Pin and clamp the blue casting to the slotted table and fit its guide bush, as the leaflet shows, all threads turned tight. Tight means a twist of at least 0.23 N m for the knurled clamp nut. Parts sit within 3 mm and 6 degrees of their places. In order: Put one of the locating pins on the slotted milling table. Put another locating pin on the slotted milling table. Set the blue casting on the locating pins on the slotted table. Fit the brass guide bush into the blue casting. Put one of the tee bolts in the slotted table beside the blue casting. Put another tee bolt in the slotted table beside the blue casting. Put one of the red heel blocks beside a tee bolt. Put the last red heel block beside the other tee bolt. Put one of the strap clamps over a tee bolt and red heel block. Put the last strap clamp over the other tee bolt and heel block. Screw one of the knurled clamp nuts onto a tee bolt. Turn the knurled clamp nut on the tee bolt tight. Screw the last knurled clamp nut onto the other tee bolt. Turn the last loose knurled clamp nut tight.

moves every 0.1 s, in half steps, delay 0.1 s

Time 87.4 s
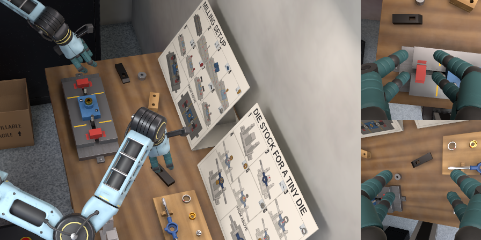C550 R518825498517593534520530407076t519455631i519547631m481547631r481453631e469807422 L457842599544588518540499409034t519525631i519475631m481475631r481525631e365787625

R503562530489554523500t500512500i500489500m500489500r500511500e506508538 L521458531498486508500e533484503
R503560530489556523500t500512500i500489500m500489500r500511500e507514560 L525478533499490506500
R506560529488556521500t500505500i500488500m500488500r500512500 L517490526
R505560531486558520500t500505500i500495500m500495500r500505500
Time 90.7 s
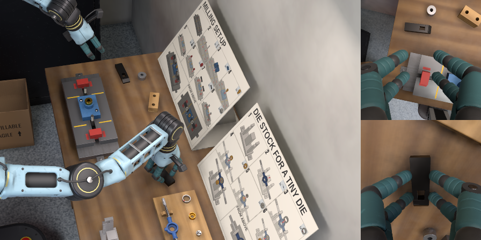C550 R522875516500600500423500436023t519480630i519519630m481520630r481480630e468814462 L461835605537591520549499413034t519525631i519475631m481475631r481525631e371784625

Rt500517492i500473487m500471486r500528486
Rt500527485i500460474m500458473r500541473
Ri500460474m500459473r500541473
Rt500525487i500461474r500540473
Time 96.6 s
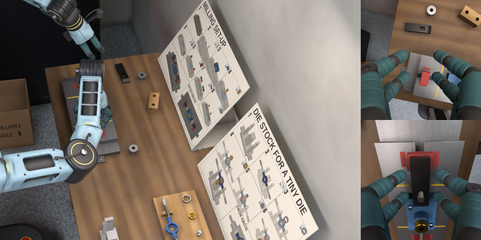C550 R466862552499600500404499472038t519473631i519527631m481527631r481473631e463811475 L461835605537591520549499413034t519525631i519475631m481475631r481525631e371784625

R510446476506482494500 L534538520477456503500m500498500r500502500
R520436454510464487500 L540544523470440503500
R532438430516442477500 L540546523468430507500i500499500
R539446414519428472500 L538544522468424507500
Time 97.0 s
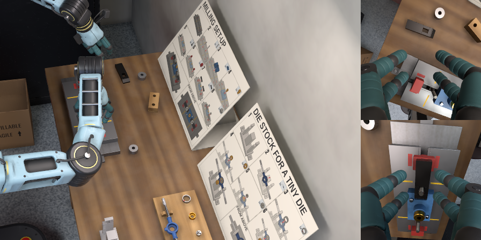C550 R468853548504600504408505460038t519473631i519527631m481527631r481473631e466809471 L467842609530594516570490429039t519528631i519473631m481473631r481527631e377785625

R541456406515418467500 L536542521469422510500
R541464406510414464500 L535540523472420509500
R541470410500412465500 L535538523475420511500
R539474414492412465500 L534540525479420513500
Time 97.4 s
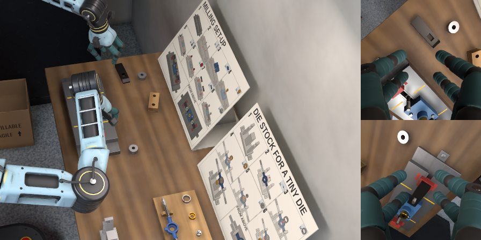C550 R476845533518597518440526425038t519473631i519527631m481527631r481473631e473805450 L473850613518598509595486471039t519528631i519473631m481473631r481527631e388786624

R541476415483412467500 L537542524480420514500
R542476413477414468500 L539546525482422515500e577514471
R543476411472414469500 L539548525486430515500
R545476408472416469500 L537546524490440513500
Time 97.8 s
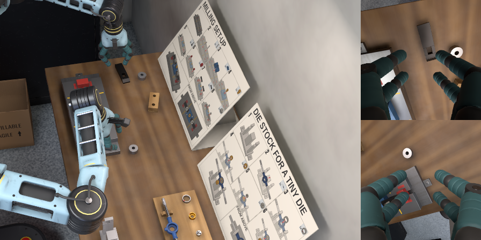C550 R483841519527594521491524403038t519473631i519527631m481527631r481473631e474800433 L479858618505600502598494518039t519528631i519473631m481473631r481527631e399789620

R546474402472420469500 L526544515495462509500
R547472400475426471500 L512538507
R540476412479442476500 L502526501
R533480429487460483500
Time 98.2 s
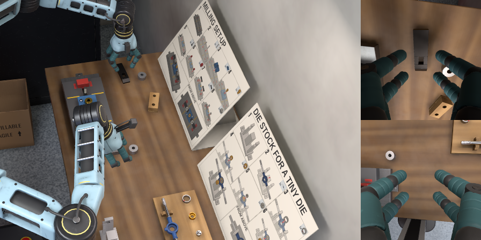C550 R491837502534592521538506408038t519473631i519527631m481527631r481473631e470794417 L484865620499600499592501539039t519528631i519473631m481473631r481527631e409792615

R519488456493478489500 L498502499501500498500
hold
hold
hold
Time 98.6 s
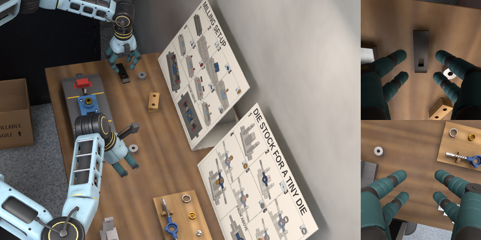C550 R494835495537590522551500414038t519473631i519527631m481527631r481473631e466792407 L484866620500600499592500539039t519528631i519473631m481473631r481527631e409793615

hold
hold
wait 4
L497520498
L497540498
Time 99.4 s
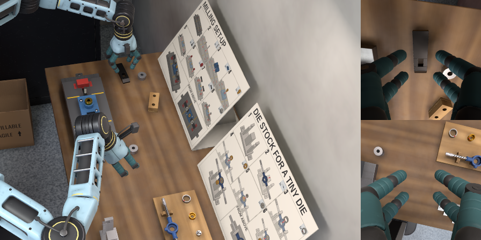C550 R495835495537590521551499414038t519473631i519527631m481527631r481473631e466792408 L484866620500600500592500539039t519528631i519473631m481473631r481527631e409793615

L496550500
L496544500
L497528501
hold
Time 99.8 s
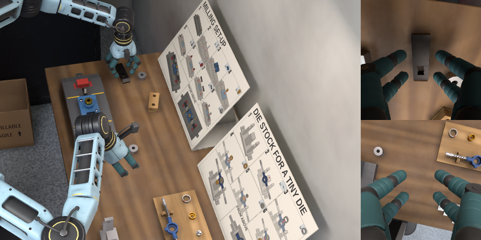C550 R495835495537590521551499414038t519473631i519527631m481527631r481473631e466792408 L484873620500600499592501539039t519528631i519473631m481473631r481527631e410796614

hold
hold
Lt500495500i500506500m500506500r500494500
L497498498502498501500t500497500i500505499m500505499r500496499
Lt500488497i500520494m500520494r500481494
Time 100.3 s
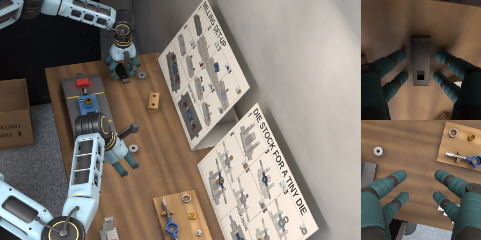C550 R494835495537590521551499414038t519473631i519527631m481527631r481473631e466792408 L484875621500600500592500539038t519527631i519473631m481473631r481527631e411797613

Lt500496500i500505500m500505500r500495500
Lt500497501i500503501m500503501
Lt500495499i500508498m500509498r500491498
Lt500483493i500527487m500528487r500473487
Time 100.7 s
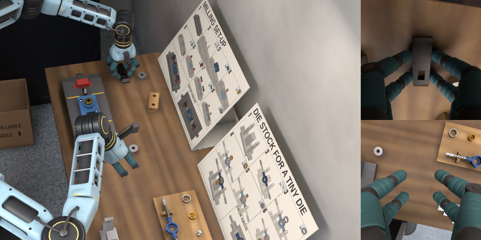C550 R495835495537590521551499414038t519473631i519527631m481527631r481473631e466792408 L483875620499600500592500540024t519521631i519481630m481481631r481520630e411796613

Lt500473485i500539474m500540473r500460474
Lt500473486i500539474m500540473r500460474
Li500539474
hold
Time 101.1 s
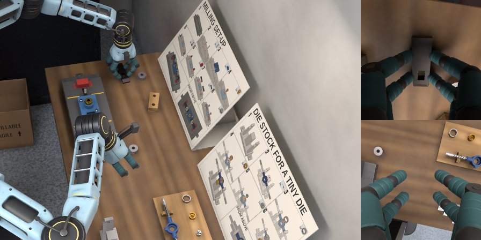C550 R495835495537590521551499414038t519473631i519527631m481527631r481473631e466792408 L483875621499600500592501540019t519518629i519483630m481483630r481518630e411797613

hold
L499484497
L498468496
L493440491501502498500
L482420483500504500500
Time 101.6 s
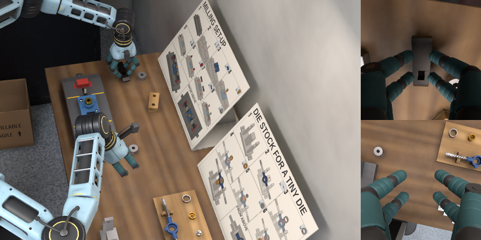C550 R495835495537590521551499414038t519473631i519527631m481527631r481473631e466792408 L484872620500600500592500540019t519518629i519483630m481483630r481518630e410796614

L462410462500506500500
L443414439500508500500
L426432417500510500500
L415450404499510502500
